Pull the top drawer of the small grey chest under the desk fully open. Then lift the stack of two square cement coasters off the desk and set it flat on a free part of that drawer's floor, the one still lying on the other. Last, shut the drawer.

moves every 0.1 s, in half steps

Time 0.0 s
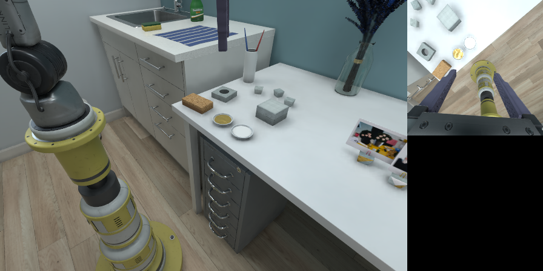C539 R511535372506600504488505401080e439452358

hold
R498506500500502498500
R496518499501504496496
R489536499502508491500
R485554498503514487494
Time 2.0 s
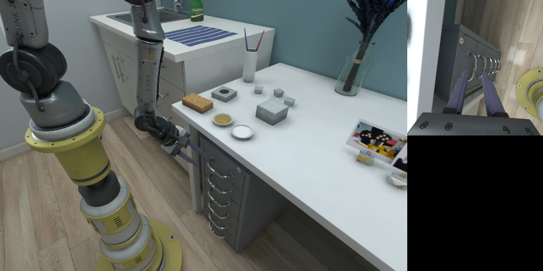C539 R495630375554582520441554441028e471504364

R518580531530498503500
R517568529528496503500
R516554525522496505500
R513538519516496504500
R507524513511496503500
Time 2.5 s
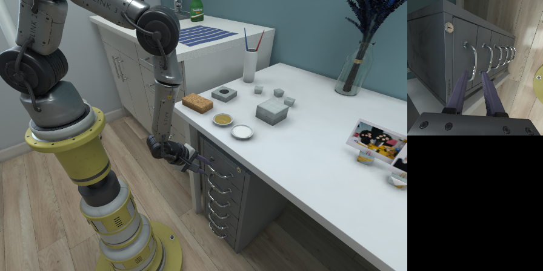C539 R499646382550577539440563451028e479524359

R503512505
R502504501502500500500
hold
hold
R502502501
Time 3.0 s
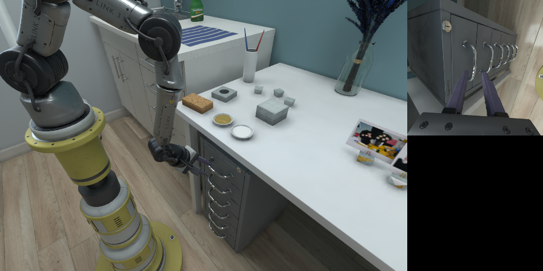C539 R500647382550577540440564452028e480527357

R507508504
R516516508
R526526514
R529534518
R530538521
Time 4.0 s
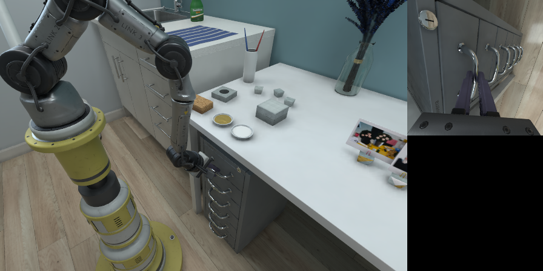C539 R510660389550577540440564452012e484539365

R504498501
hold
R500498498
R492498492
R471498474499500502500
R448498455495500505500
R417500430492500510500
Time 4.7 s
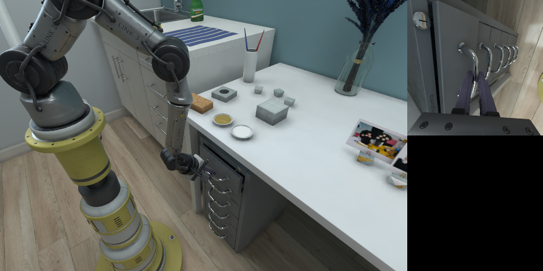C539 R503660383548578539439562451012e483539361

R404500421489502515500
R409500424486502518500
R409500424482502521500
R406502420480502526500
R404502421477500530500
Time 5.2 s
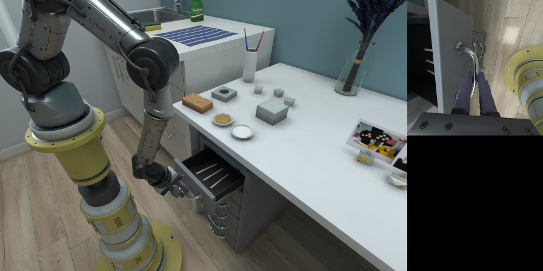C539 R477661363533590527430543443012e478535343

R404502419473500533500
R403502417472502536500
R404502419468502537500
R411502423468502537500e498490482
R427500438475502533500e514502482
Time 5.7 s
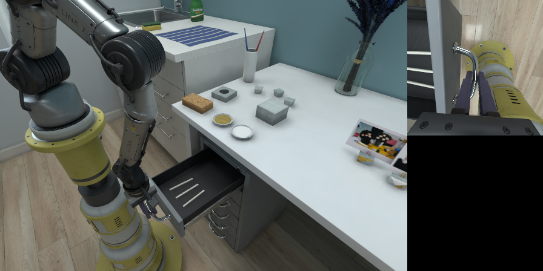C539 R454661344506600504422507437012e473530333

R447500453481502525500
R469500473487502515500
R486500485494500508500
R494500493497500505500
hold
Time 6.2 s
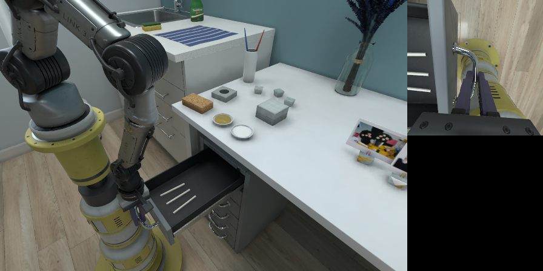C539 R446661338494600496422492437012e475530330

hold
R499500496
R497500495
hold
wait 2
R500500500498500500512
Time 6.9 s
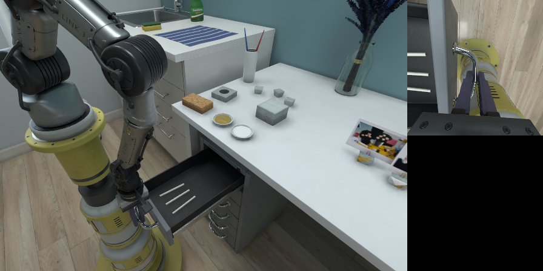C539 R445661337493600496422492437012e474531330

R500498500
R500486500
R499472502
R500448502
R502424501500500500503
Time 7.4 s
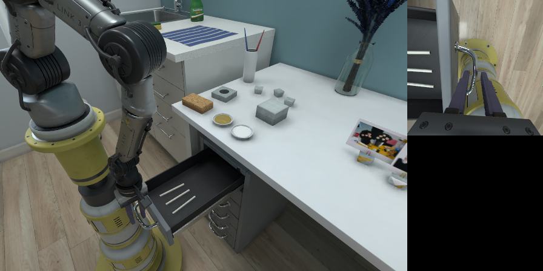C539 R445654338493600495422492438024e474524331

R512408505499502496500
R523404511498504492507
R543408522500510484500
R562414534502518475511
R581422544506528468500
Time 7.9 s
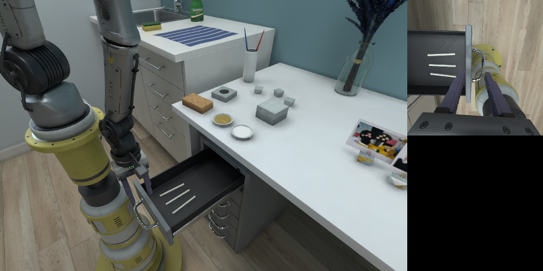C539 R452632341503600494418499442041e467496342

R591426552514536466510
R594426555522542466500
R594426557529546468510
R594428557536548471500
R594428555541550475515
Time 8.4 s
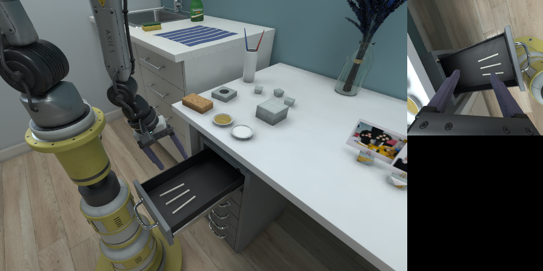C539 R477611355533594505408533478065e455478353

R592428556547550480500
R592430557551550483500
R595438561551548491500
R602448561552546502500
R607458564552544510500
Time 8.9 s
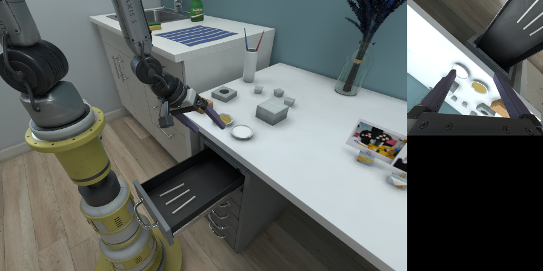C539 R506592373552581526418539543080e457469356

R607468566549542517500
R605476567544538520500
R602482563538534520500
R592490556529526516500
R582498548519518510500
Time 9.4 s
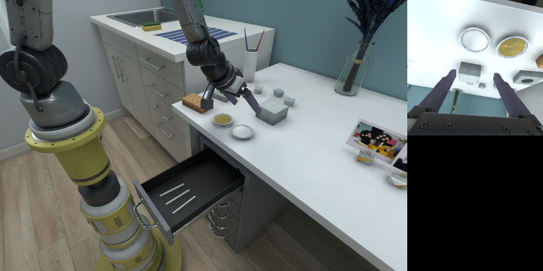C539 R534586390550578539434505575080e471471362

R567504539511510503500
R553506532
R536506522
R524504513
R512502505
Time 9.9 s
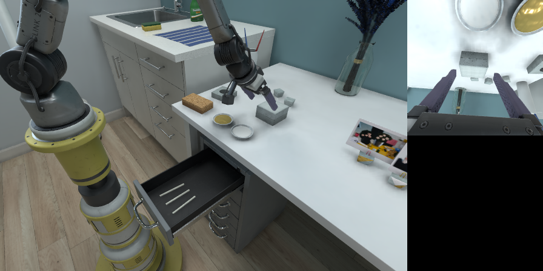C539 R547587398550577540438500578080e479476366

hold
hold
R504504501
R509512504
R516524508
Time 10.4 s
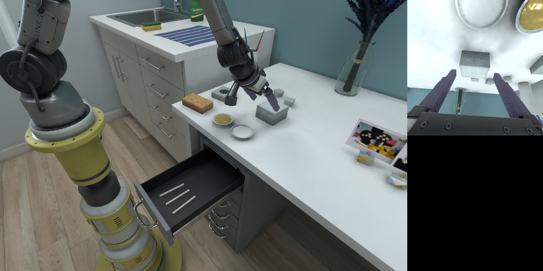C539 R548589399550577540438500578080e480478366

R522532513
R525538519
R528540522
R528542522
R526540520
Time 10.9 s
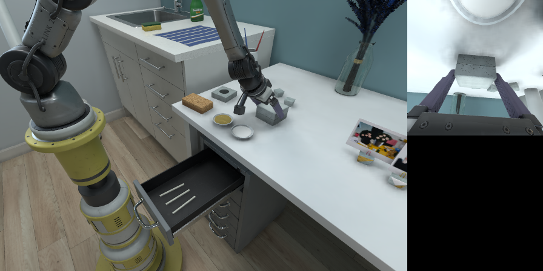C539 R555599403550577540438500578080e487488370

R520532516
R515520511
R508508506
hold
R500500500
R500500500500500500460
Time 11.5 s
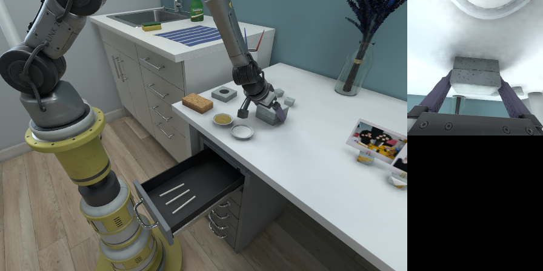C539 R558604406550577540438500578080e490493372

R500500500500500500460
R500500500500500500460
R500500500500500500490
R500498498500500500490
R498488499500500500490
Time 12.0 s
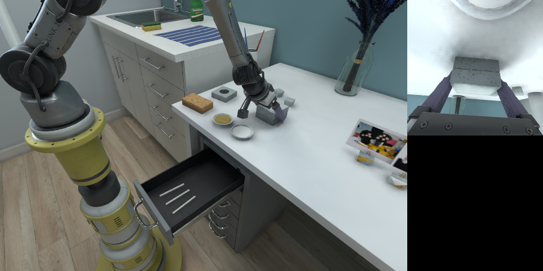C539 R558604406550577540438500578075e490493372

R492472494
R482446484
R466430471
R464438470
R469458475
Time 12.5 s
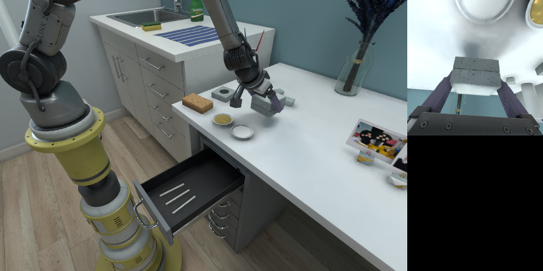C539 R551591400550577540438500578075e483481368

R482480486
R495492495
hold
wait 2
R488496493
R471496484
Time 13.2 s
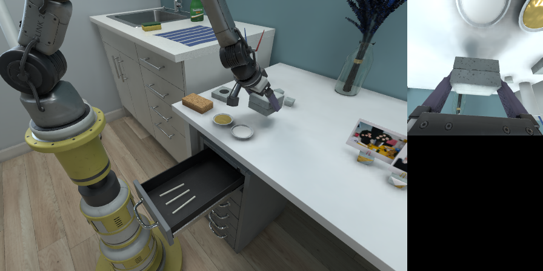C539 R549589398550577540438500578075e480478367

R448498474
R429498464
R410500454
R398500447
R391500444
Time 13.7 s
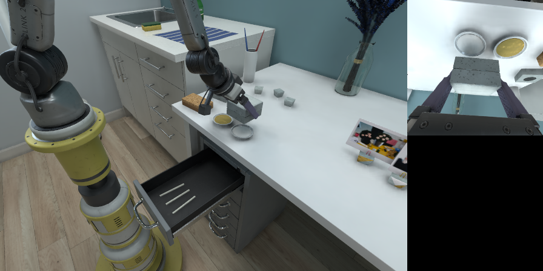C539 R531589389551576540438500578075e472473360

R392500446
R394504448
R401512450
R416532461
R432554474e533550467
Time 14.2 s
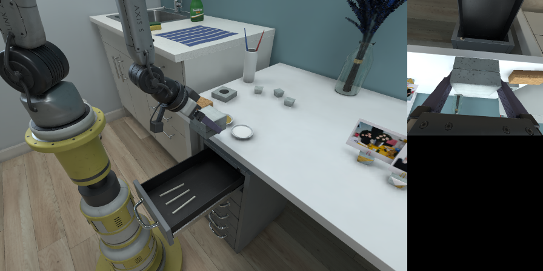C539 R503591375551576540438500578075e465472350

R452580489
R469600501
R483610508
R490612511
R499610515
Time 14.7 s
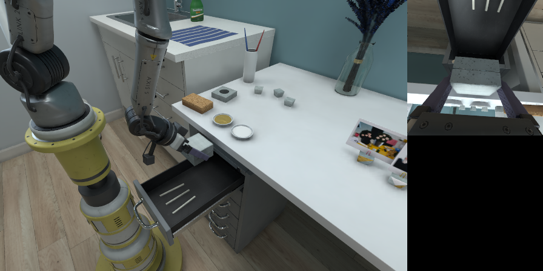C539 R494620374551576540438500578075e482502347

R509606518
R520602522
R524596523
R521588518
R515578511
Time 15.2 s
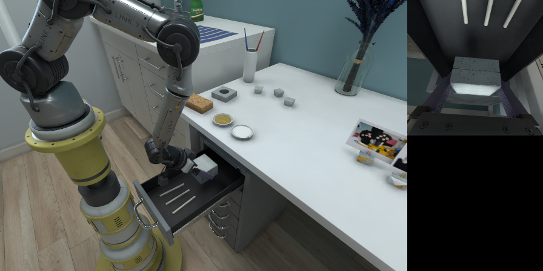C539 R498646380550576540438500578075e489531355

R508564506
R502550501
R500534500
R500520498
R500510498
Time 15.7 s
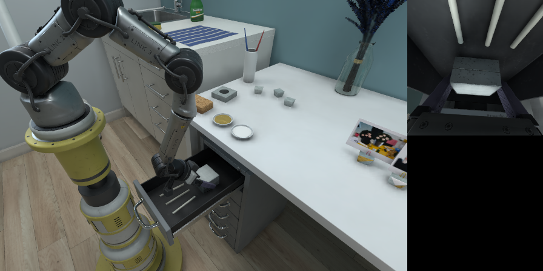C539 R500662381550577540438500578075e490544356

R500504500
R500500500
hold
hold
R500500500500500500510
hold
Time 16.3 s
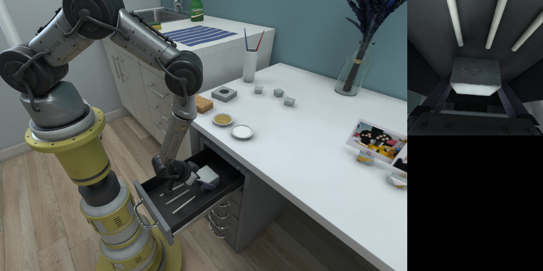C539 R500662381550576540438500578080e490545356

hold
hold
R496494499
R493482496
R489462490
R485440487498498500500
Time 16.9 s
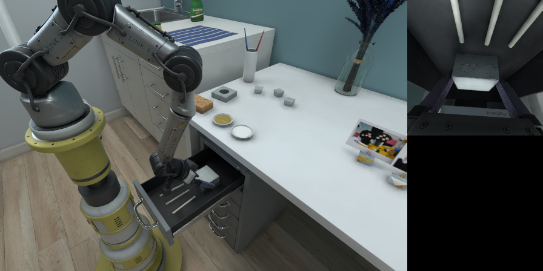C539 R498658380550577540438500578080e490541354

R474434480491492498500
R464442470479482497500
R454458462464468497500
R445474454452454496500e488450493
R440486449446446497473
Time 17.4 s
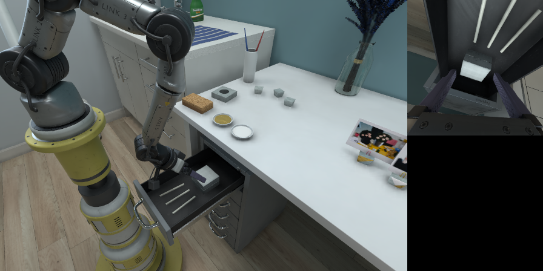C539 R487644371544584530422520559080e486523350

R440488447445440501500
R437488446448438507460
R435488446451438512467
R436486448456438515500
R436486448462438520500
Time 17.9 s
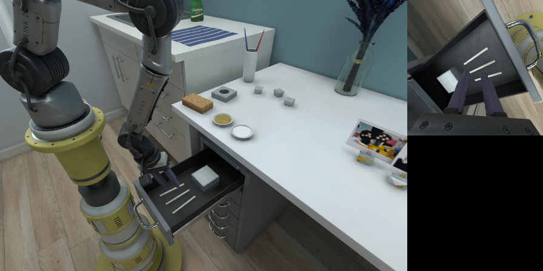C539 R470641356527596508404527495026e482513348

R433486446467440525500
R434484448474442529500
R437490452481448530500
R441498455488456528500
R447514462494468524500
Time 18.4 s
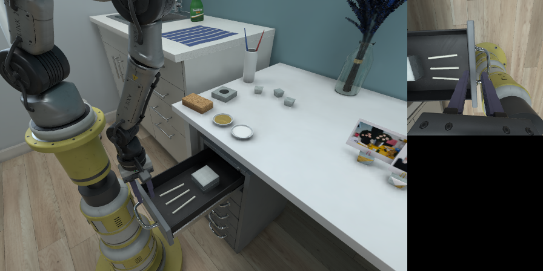C539 R454638344503600495414500448026e480508339

R460534471498480517500
R470540479500490508500
R480532486501498504500
R490518494
R500508498500500500500
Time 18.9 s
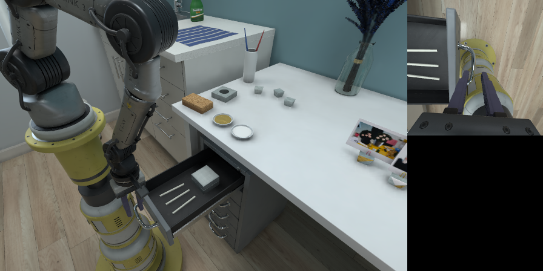C539 R445645337493600494422491438026e480518329

hold
hold
hold
R500512498
R501528498
R502548500
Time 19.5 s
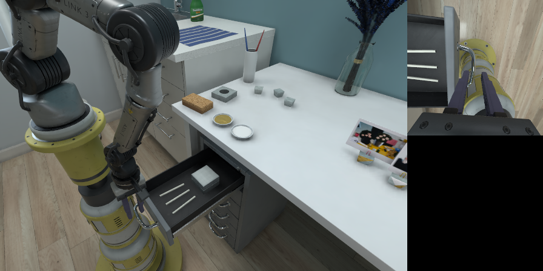C539 R446649337493600494422491438026e481521329

R500560500
R500554500
R500540500500500500474
R500520500
R500506500
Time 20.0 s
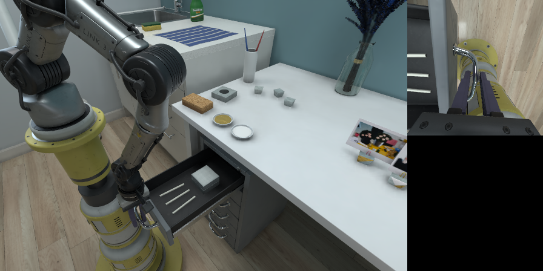C539 R445661337493600494422491438013e482534328

hold
R502500501501500498500
R513500509505500495500
R528500520509502487500
R551502539515502478500e506500507
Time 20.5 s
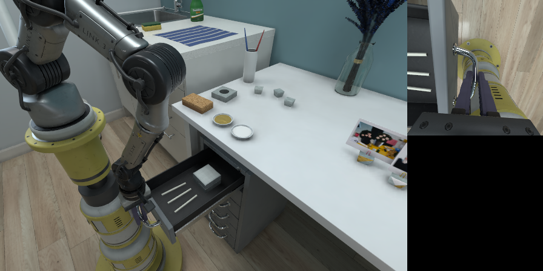C539 R448661339496600498423496437012e482533328

R571502555521502470500
R587500567526502465500
R594500573530502462500
R597498575528502464500
R596498573525502467500
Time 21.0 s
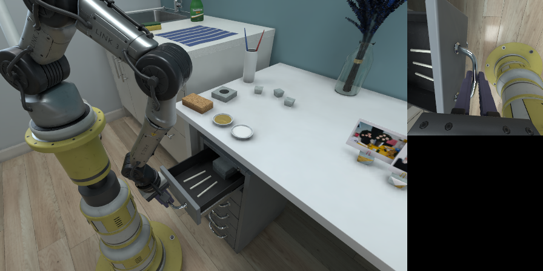C539 R470661357525595520426532440013e485536336

R596498573523502470500
R596498571520502474500
R594496572519500477500
R593496568516500480500
R586496563512500483500
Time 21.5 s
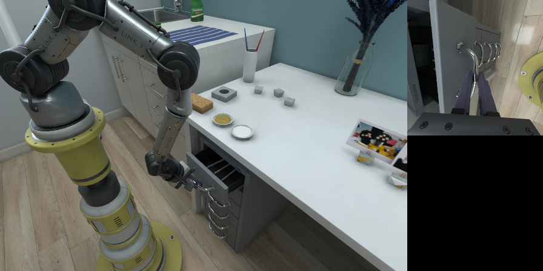C539 R494660376544582536436557449012e489539353

R576496556509500485500
R560498541506500490500
R544498528504500493500
R531498519
R524498513
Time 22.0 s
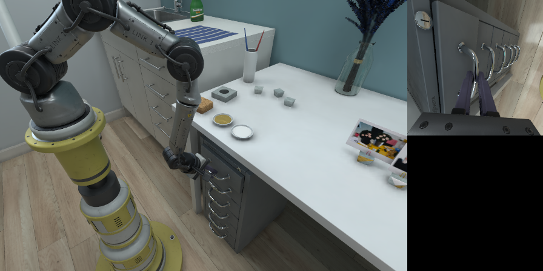C539 R508660387549577540440564452012e490540364

R514498505
R501498496500500500516
hold
R503498495
hold
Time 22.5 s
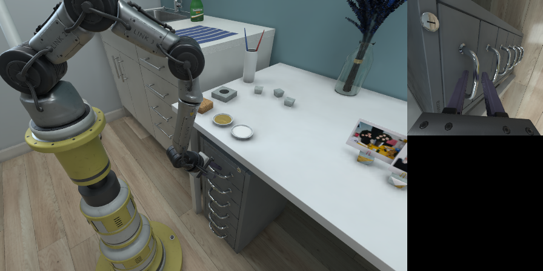C539 R510660389550576541440564452028e490540365

R498500499
R492492494
R485482489
R477468483e502472485
R469456475500500500518
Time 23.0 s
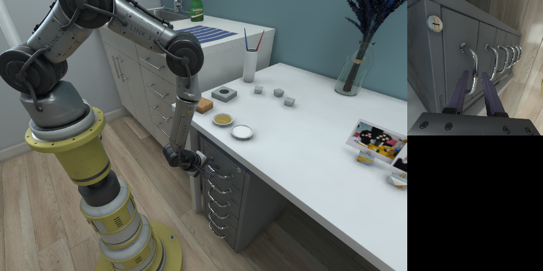C539 R507656386550577540440564452028e490536362

R464448470
R461446466500500500532
R457446467
R459448467500500500521
R467460473
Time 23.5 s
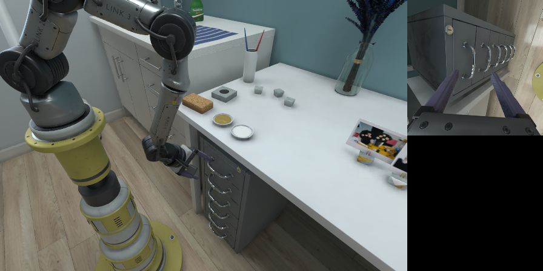C539 R497642378550577540440564452069e487523351

R479472482
R490486492
hold
hold
hold
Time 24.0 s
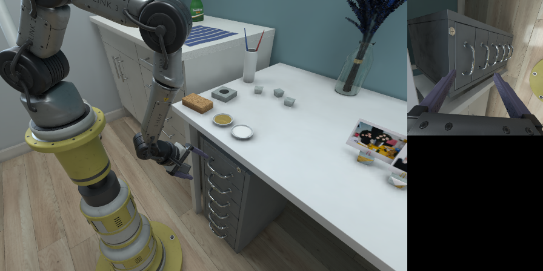C539 R493637375550577540440564452080e485520347

hold
hold
hold
hold
hold
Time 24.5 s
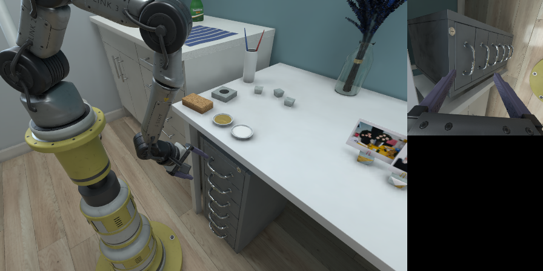C539 R493637375550577540440564452080e485520348

done
